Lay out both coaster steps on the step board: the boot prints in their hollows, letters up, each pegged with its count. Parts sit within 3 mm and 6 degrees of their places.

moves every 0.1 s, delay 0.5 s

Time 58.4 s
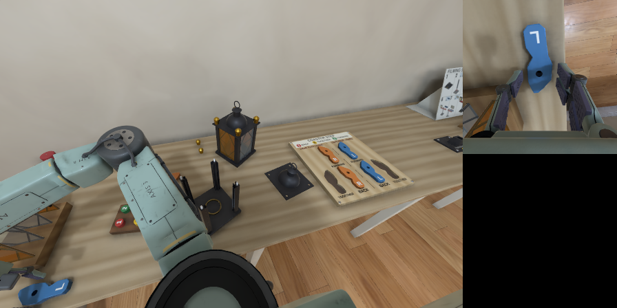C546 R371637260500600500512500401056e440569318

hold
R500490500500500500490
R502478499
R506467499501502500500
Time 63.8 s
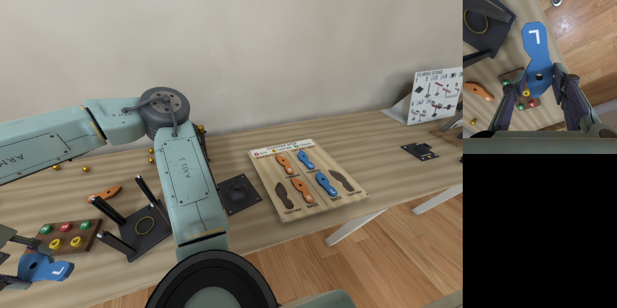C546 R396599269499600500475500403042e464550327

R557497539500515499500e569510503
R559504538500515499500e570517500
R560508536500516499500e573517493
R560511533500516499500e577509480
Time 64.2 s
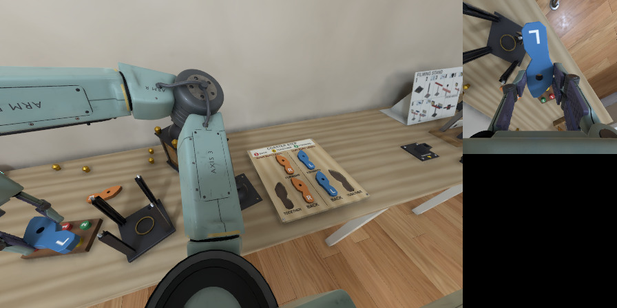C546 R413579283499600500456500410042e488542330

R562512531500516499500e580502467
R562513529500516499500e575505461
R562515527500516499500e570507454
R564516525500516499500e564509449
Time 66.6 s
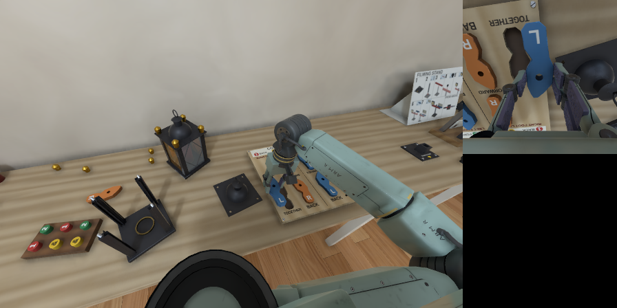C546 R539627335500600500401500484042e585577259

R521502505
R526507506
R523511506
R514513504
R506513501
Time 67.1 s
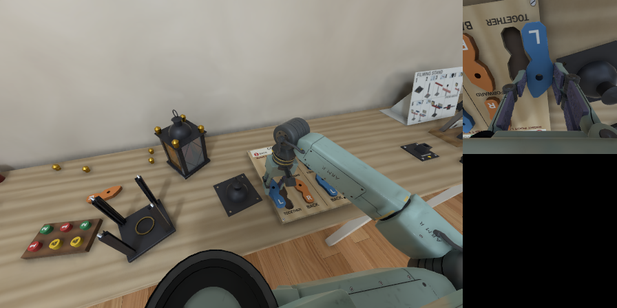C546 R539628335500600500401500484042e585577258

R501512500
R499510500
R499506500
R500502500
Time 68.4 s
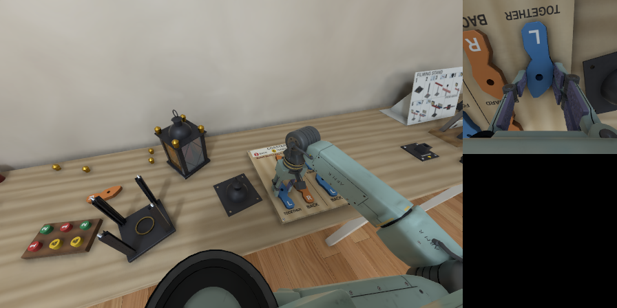C546 R549636338500600500401500484044e586582256

R487456499
R475449498
R463445498
R453449498499501500500
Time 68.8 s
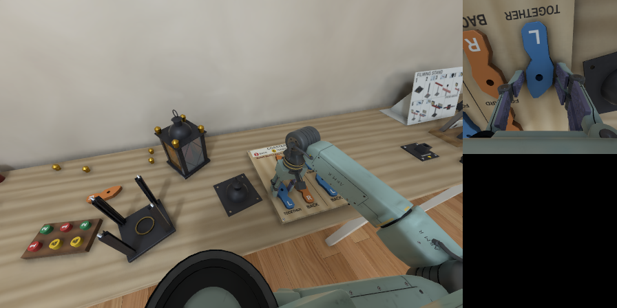C546 R549635338500600500401500484051e586580256

R447453499
R442458501499504500500
R438461502499509500500
R437466503500512501500e474460537
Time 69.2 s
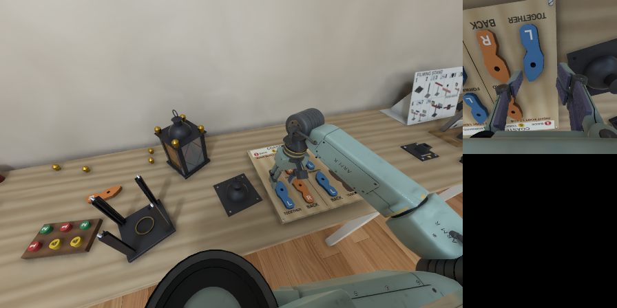C546 R542617338500600501401500484057e584570260

R436469505500514501500e470461537
R435472506500515501500e467475546
R433475507500516501500e463480548
R431478507500517501500e458486551
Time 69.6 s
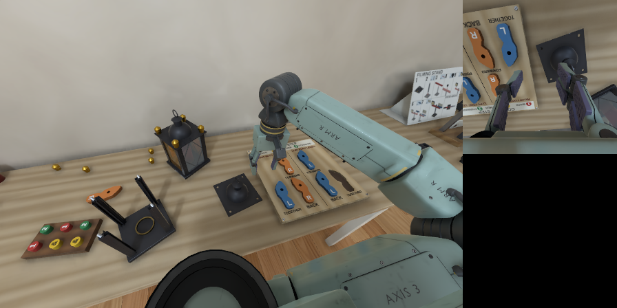C546 R520597337501600500401501488057e578555275

R431481507500518501500e454489549
R430487507500518501500e450496549
R430492506500519501500e446499547
R429497506500519501500e443504544
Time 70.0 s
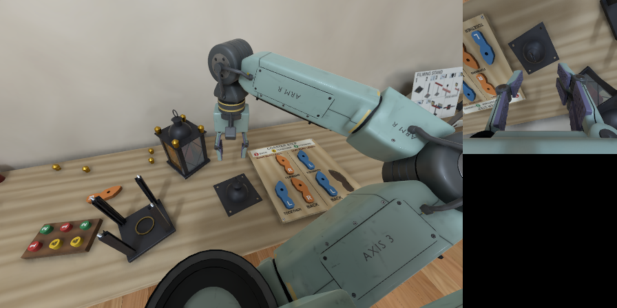C546 R493585339501600500400501508057e564542293

R430503505500519501500e441503536
R431511504500518500500e441503529
R432518503501518500500e441510527
R434526500501518501500e444512522
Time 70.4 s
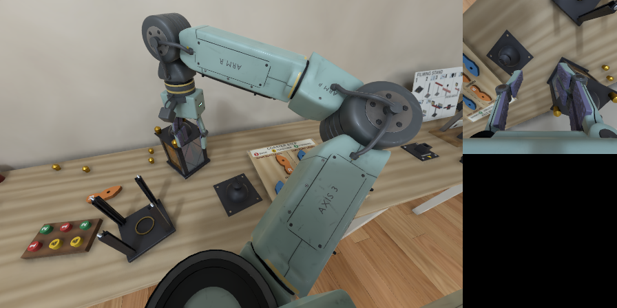C546 R468578341501600500405500530057e548539308

R436535499501517501500
R440541498501516501500
R445546496501516501500
R449551495500515501500
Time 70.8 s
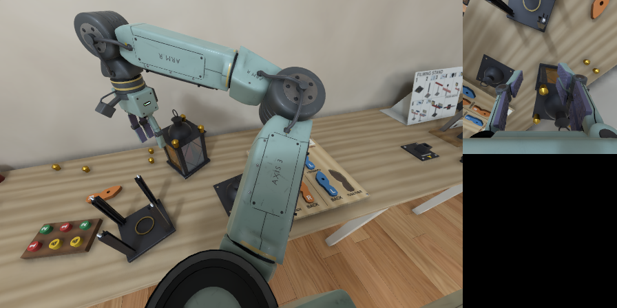C546 R435579343501600499418501557057e517541326

R452555494500513501500
R456556494501510501500
R460555493501506501500
R467550494
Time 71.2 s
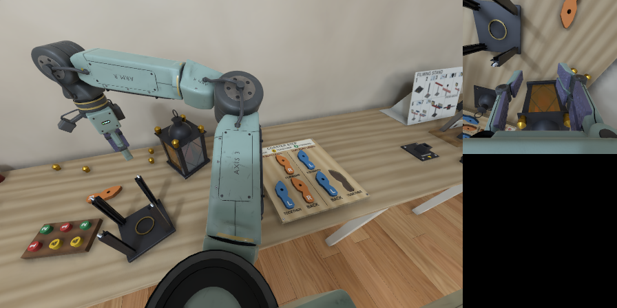C546 R409593342501600500434501575057e495546331

R473545494
R481535496
R488524498
R494514500
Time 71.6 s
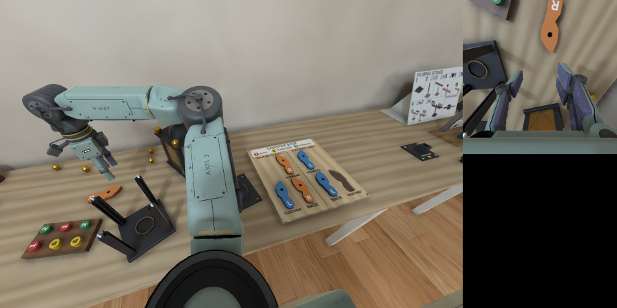C546 R389615338501600500448501585057e477555333

hold
hold
hold
R500500500
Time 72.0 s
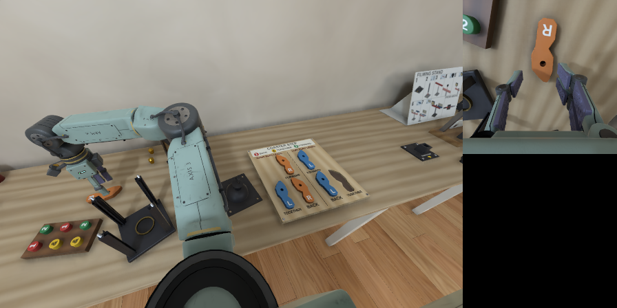C546 R379631336500600500449500586057e468563333

R499503500
R499508500
R499512500
R500512500
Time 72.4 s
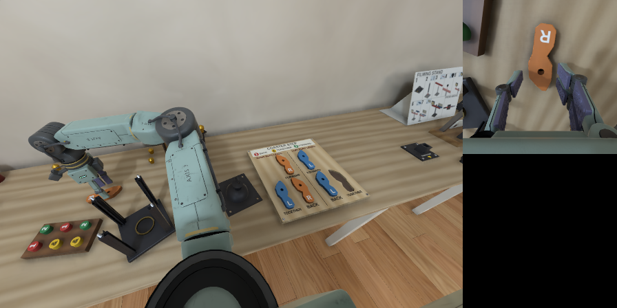C546 R378634336500600500449500586057e468564333

R500510500500500500475
hold
R500502500
hold
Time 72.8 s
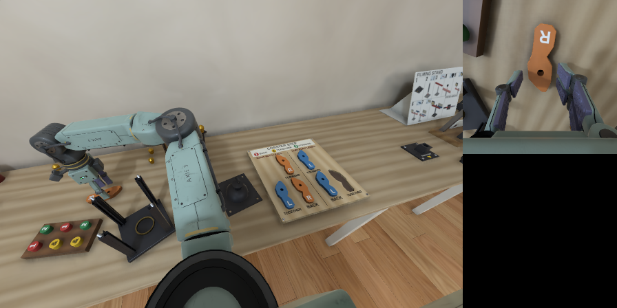C546 R377635336500600500449500586057e467565333

hold
hold
hold
R501490500
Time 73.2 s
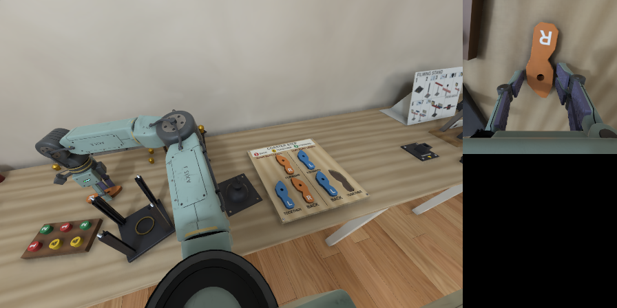C546 R377639336500600500449500586047e467567333

R503478501500501500500
R511462501500507500500
R521452502500515499500
R531444503500523500500
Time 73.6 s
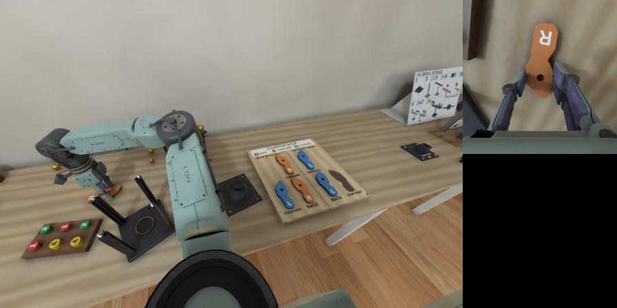C546 R377639336500600500449500586042e467567333

R539443503499528500500e538471499
R545444503499531499500e542478499
R548446504499533499500e543484499
R551449504499536499500e545485497
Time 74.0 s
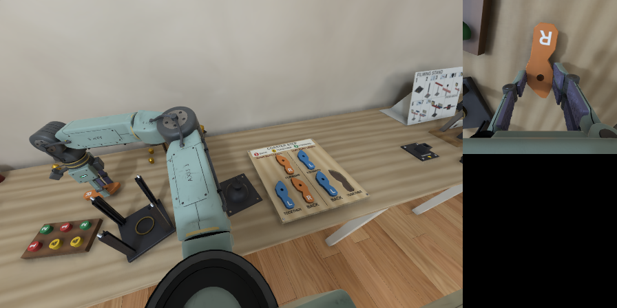C546 R380628336500600500454499589042e472559333

R554452505499537499500e547480491
R554458504499537499500e546486490
R556461504499538499500e546489489
R558466505499538499500e548486484
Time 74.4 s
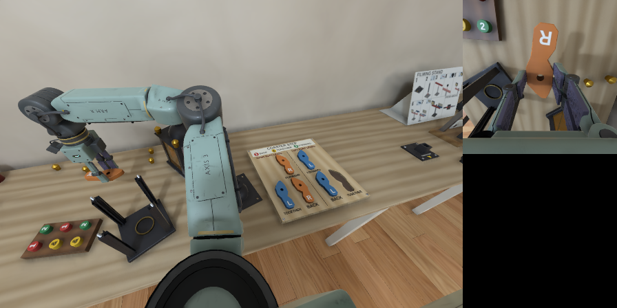C546 R394608337499600500487499599042e485550333

R560471505500539499500e550482477
R563478504500540499500e552489475
R564484505499541500500e552501477
R565492505499541500500e551503474
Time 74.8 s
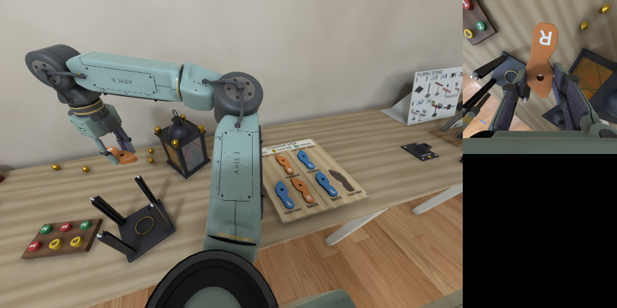C546 R419586339499600500544500590042e510543329

R566498505499541499500
R566504504499541499500
R565509504499541499500
R564514505500542500500
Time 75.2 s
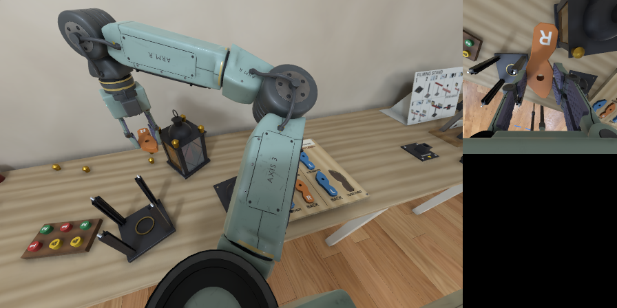C546 R444575341499600501585500552042e531539319

R562516504500541500500e537507461
R562519504499540500500e535520468
R561521504499540499500e531520469
R561524505499541499500
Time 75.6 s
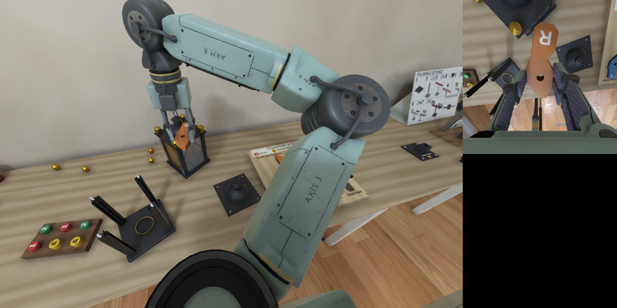C546 R471575344500600500600500496042e552538304

R559523504500540499500
R562525504500541499500
R561525505500540500500
R561526505500539499500
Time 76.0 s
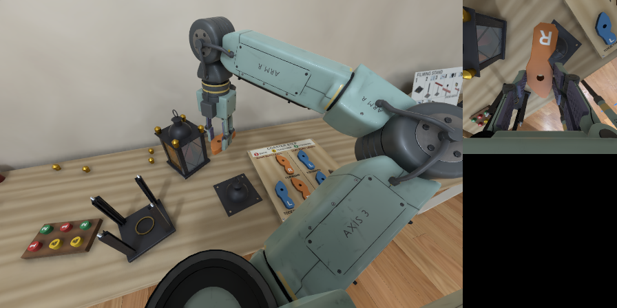C546 R497582345499600500581501441042e567545289

R560526504500538499500e510508474
R561526505501538499500e509510477
R564527505500538499500
R565528505500538499500
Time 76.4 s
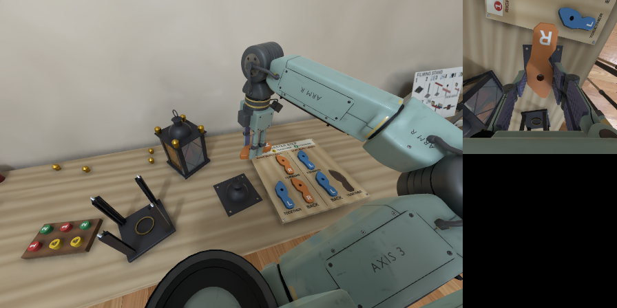C546 R522592347500600500534500406042e575547274

R566528505500538499500
R565527506501535499500
R565527506501533499500
R563527505500530499500
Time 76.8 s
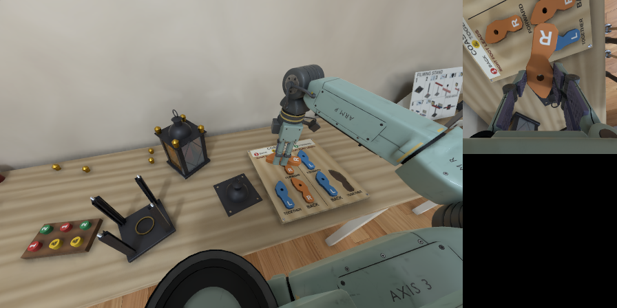C546 R547603350499600500479500402042e579551264

R560526505500528500500
R550522505500522499500
R540518505501517499500
R527511505501509499500
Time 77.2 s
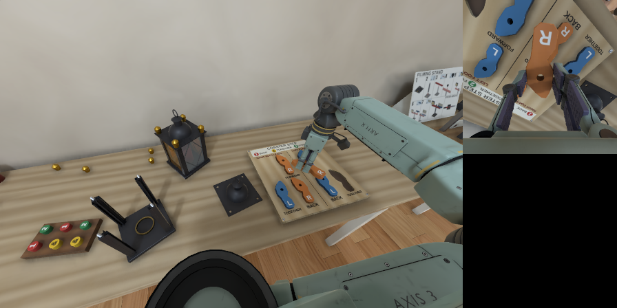C546 R575615352500600500433500426042e581556262

R518507503
R509503502500500499500
hold
R499500501500500500500
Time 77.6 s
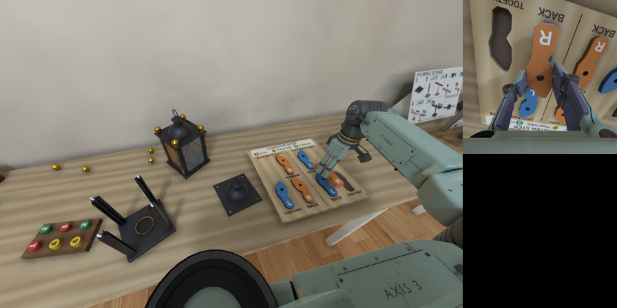C546 R598625353499600499410499456042e582561265

hold
R501500501
R510500503
R519502505
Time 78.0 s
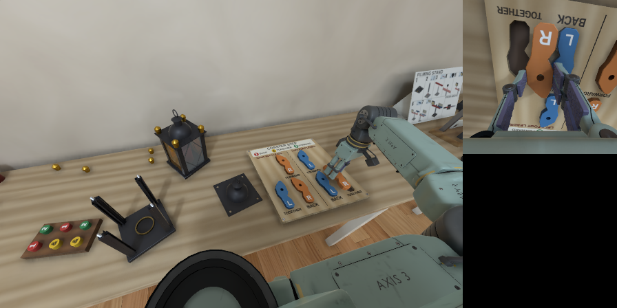C546 R605628354500600500408500461042e582563267

R524507506
R522512505
R514514504
R506513502
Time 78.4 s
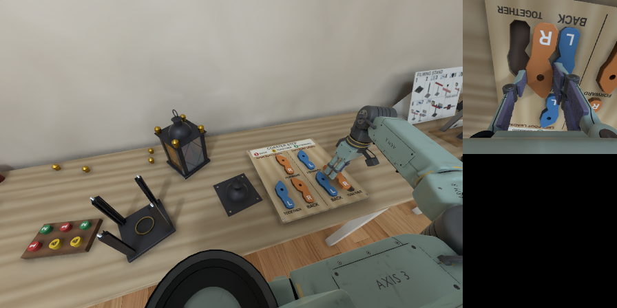C546 R605628354500600500408500461042e582563267

R501512500
R500510499
R500506500
hold
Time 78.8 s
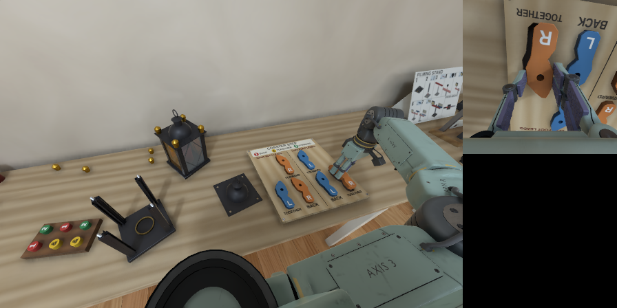C546 R614631357499600500408499461042e581567273

hold
R500502500500500500510
R500502500500500500509
hold
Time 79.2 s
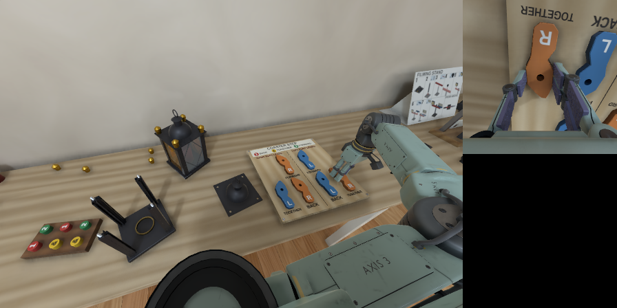C546 R615636357500600500408500461042e582569273

hold
R499496500
R499491500
R495487498
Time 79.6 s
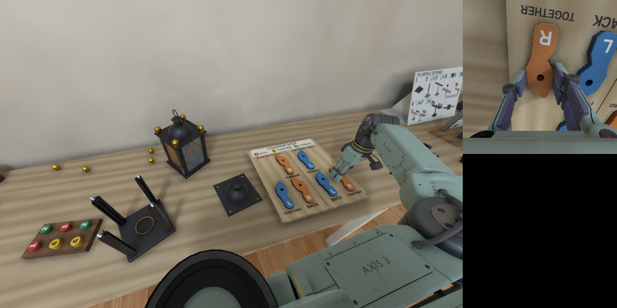C546 R615636357500600500408500461046e582569273

R487487495
R474485491500500500483
R460481487
R449477485
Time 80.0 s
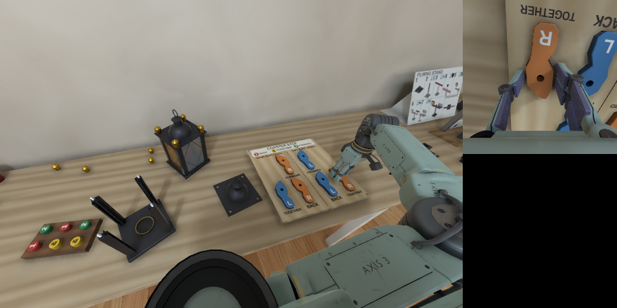C546 R615635357500600500408500461051e582568273

R440474483500498501500
R438474483500494501500
R437474483499490501500
R436475484499487501500
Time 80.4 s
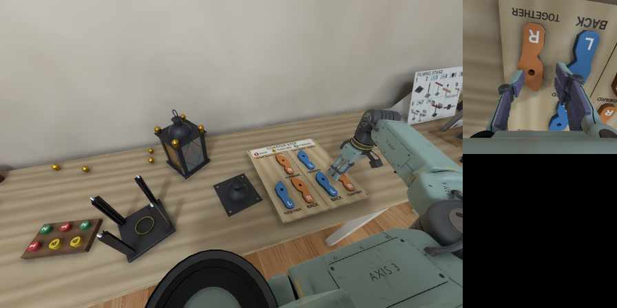C546 R607630354500600500408500461047e582563266

R434475485499485501500e495484491
R435475486499484501500e500499497
R434475488500482501500e500502504
R435477489500482501500e497495509
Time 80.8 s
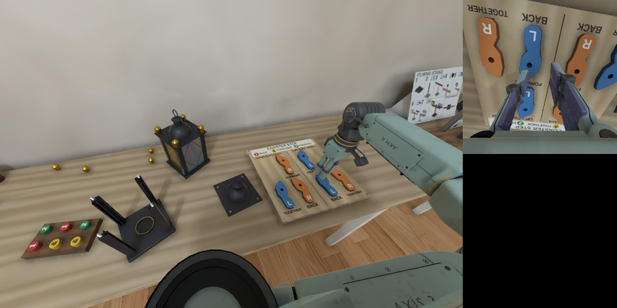C546 R583619347501600501410501456034e581552256

R434477490499481501500e498497517
R432477491499480501500e499504528
R432479493499480501500e496501534
R432479494499480501500e489490537
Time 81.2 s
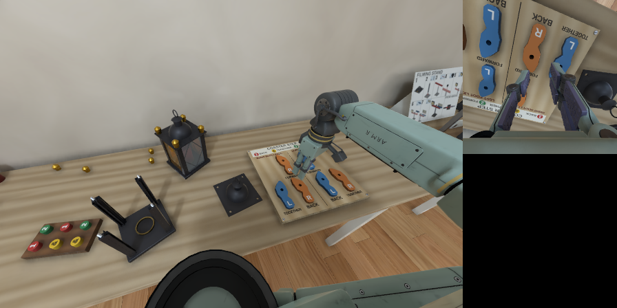C546 R556609341501600500422501438034e580549254

R432480496499479501500e486491543
R430480497500478501500e482494550
R431482499500478501500e478499556
R431483499500478501500e471494556
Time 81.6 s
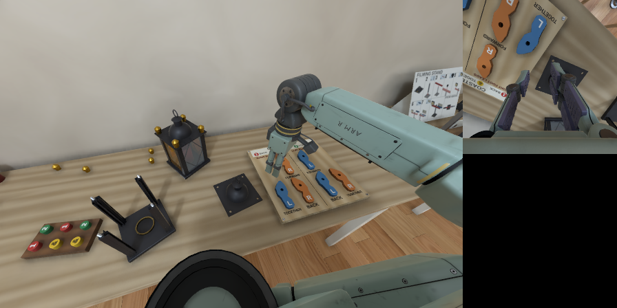C546 R529600337501600501441501419034e578548263

R432485500499478501500e464489553
R431486500500478501500e457486550
R431488501500478501500e453487546
R431490501500478501500e448489543
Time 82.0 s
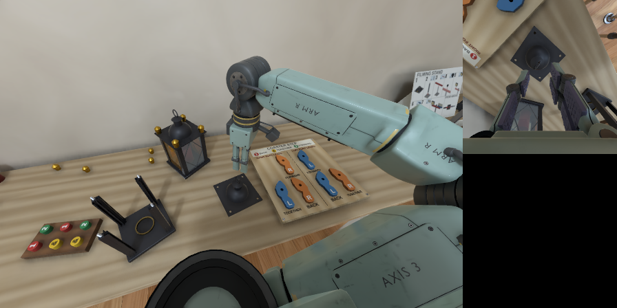C546 R501592334501600500468501405034e570544283

R429491501500478501500e443491542
R429494501500478501500e441499541
R430496500501478501500e437511542
R431501499501479501500e436514536
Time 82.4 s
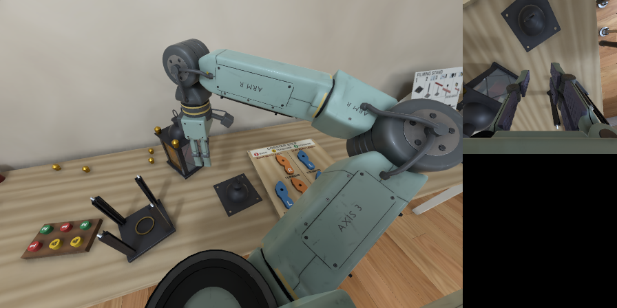C546 R473586334501600500499500400034e553539304

R431504498500479501500e435509526
R429508495500479501500e433506518
R431513492501480501500e435509513
R434520488501481501500
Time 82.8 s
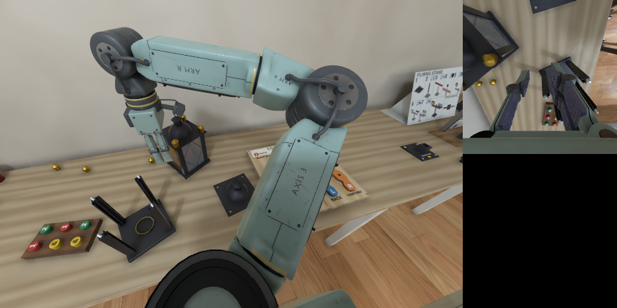C546 R447582334501600500526499404034e534537317

R436527484501481501500
R442533481500482501500
R445538476500482501500
R452541474500483501500
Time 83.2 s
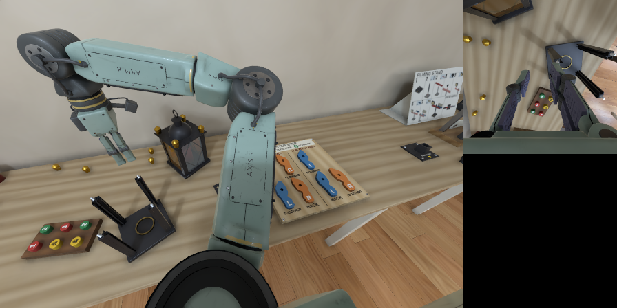C546 R415584332501600499557499418034e500542329

R456545470501484501500
R460548469501486501500
R465548469500487501500
R473543473500490501500
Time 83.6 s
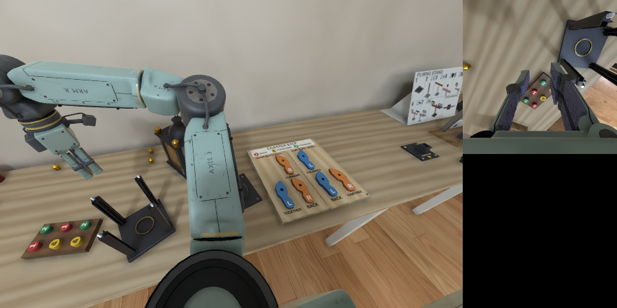C546 R390595324501600499577499436034e476548330

R480538476
R486530482e486519497
R491520488500500501500e491513498
R496511493e495507499
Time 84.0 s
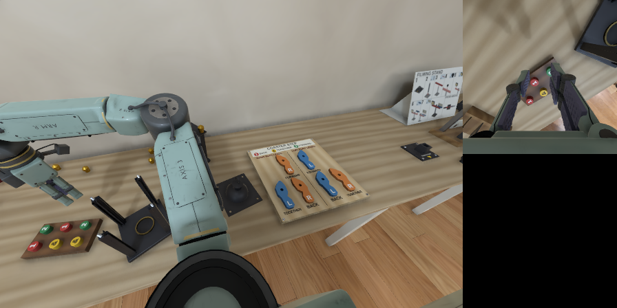C546 R372613311501600500589499455034e458557327

hold
hold
hold
R500507501
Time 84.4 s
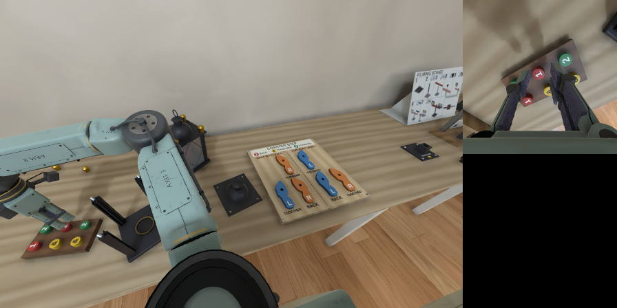C546 R364628302501600500592500461034e451564325

R500513501
R500515501
R500513500500500500480
R500508500
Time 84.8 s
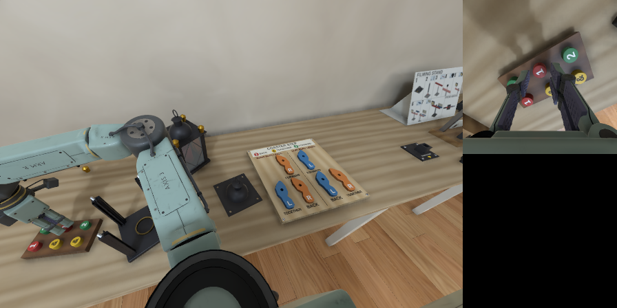C546 R363629301500600500592500461034e450565325

R500504500
hold
hold
hold
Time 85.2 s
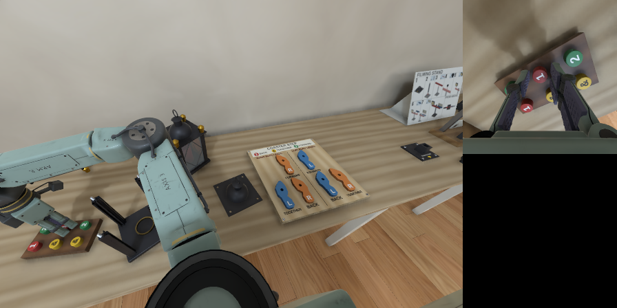C546 R363635301500600500592500461034e450568325

hold
R500492500
R500485501
R503482504
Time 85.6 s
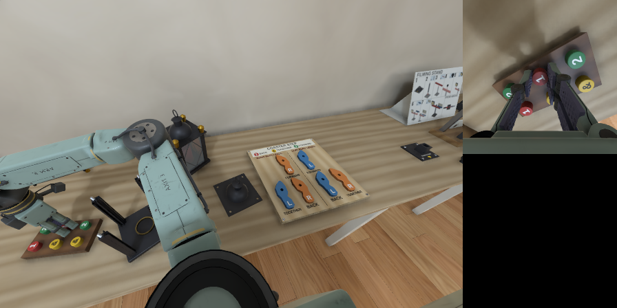C546 R363636301500600500592500461024e450568325

R507483508
R516479516500502500500
R524471525500504500500
R532463532499507500500
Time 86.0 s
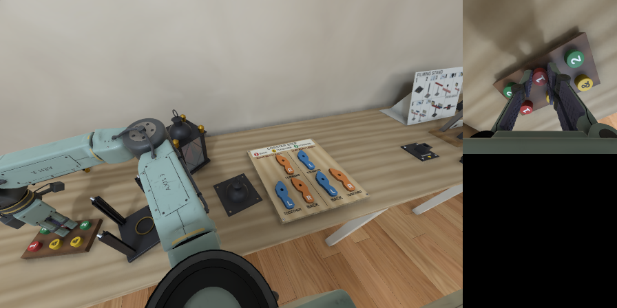C546 R363633301500600500592500461023e450567325

R538460534499509499500
R542458535500510499500
R544458534500511499500
R546460532500512499500
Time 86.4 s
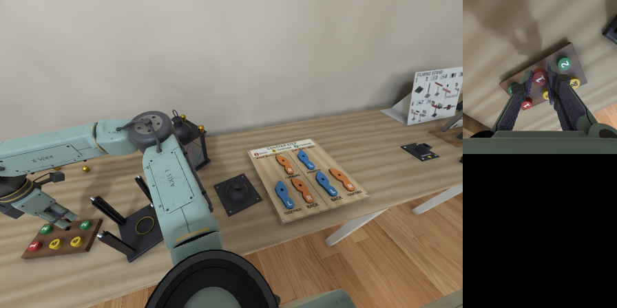C546 R369624308499600501591501458023e458562328

R549461531500512499500e548483501
R552464527500512499500e548486499
R555466524500513499500
R559471519500514499500
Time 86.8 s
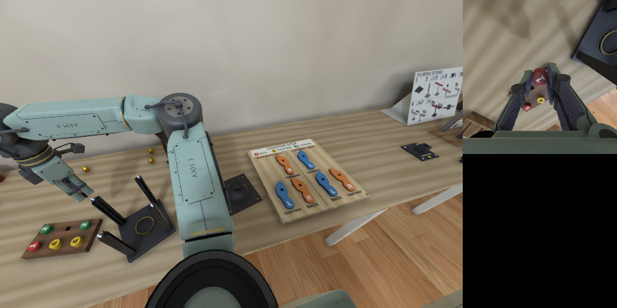C546 R386607322500600500584500446023e476553332

R563475514500514499500
R567481509499514500500
R568487504499514500500e562498482
R569494500499515499500e562503478
